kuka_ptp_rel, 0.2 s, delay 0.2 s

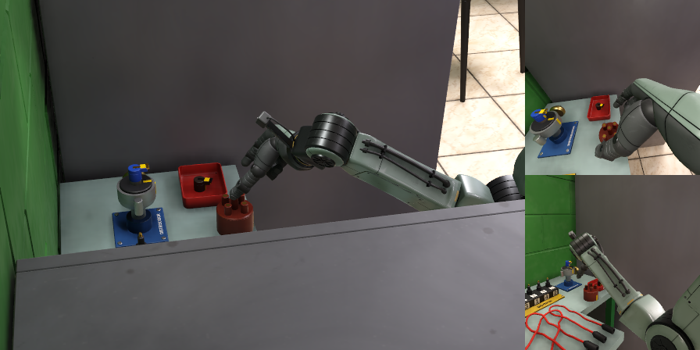R joints -11 17 103 -42 -87 103, 708 -28 135, 65 3 -76, 2 -100 -3, 61, tips 19 2 149, 19 111 150, 8 53 89, -14 48 80. Torso joints 703. Camera 433 1272 1031, 15 -82 -56, -98 -18 1

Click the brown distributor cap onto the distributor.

PTP_REL {A1 0.32, A2 -2.05, A3 1.63, A4 0.09, A5 0.74, A6 -0.51}
GRIP(68.3)
